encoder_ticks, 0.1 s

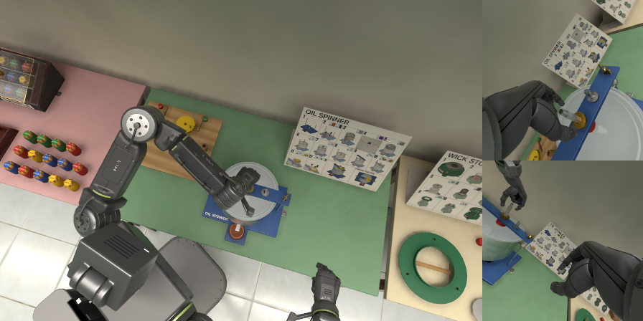R joints 127 102 -104 127 100 -55 -2, 422 -332 1148, 29 17 -94, 81 47 34, 15, tips 12 20 104, 13 59 106, 5 37 62, -8 34 55, -18 33 50. L joints 123 16 -112 112 77 -77 103, 483 -1 1087, 4 5 -100, -99 -11 -4, 27, tips 13 -11 104, 13 -67 105, 5 -36 62, -8 -34 56, -18 -33 50. Torso joints 735. Base. Camera 241 -163 2055, 27 24 -93, 72 -69 3
3491,3207,869,3496,3191,1418,2022,15,12,20,104,13,59,106,5,37,62,-8,34,55,-18,33,50,3453,2226,776,3327,2919,1173,3222,27,13,-11,104,13,-67,105,5,-36,62,-8,-34,56,-18,-33,50,735,0,0,2048

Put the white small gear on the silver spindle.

3491,3206,869,3496,3190,1418,2023,15,12,20,104,13,59,105,5,37,62,-8,34,55,-18,33,49,3467,2214,765,3324,2928,1173,3228,27,13,-12,104,13,-67,105,5,-36,62,-8,-34,56,-18,-33,50,735,0,0,2048
